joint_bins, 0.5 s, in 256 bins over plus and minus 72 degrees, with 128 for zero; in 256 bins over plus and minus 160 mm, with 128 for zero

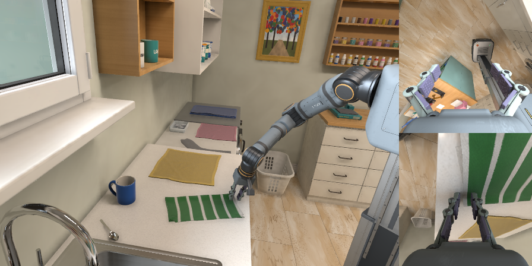R joints -27 49 107 28 -80 -45, 305 -459 30, -3 -29 -96, 88 -45 11, 24. L joints 4 146 110 145 -77 11, 402 337 513, 0 0 -100, 0 -100 0, 106. Torso joints 929. Camera 1002 174 690, -56 -74 -38, -81 59 6

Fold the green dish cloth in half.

128 127 127 128 130 128 58 128 128 128 128 128 128 255 128
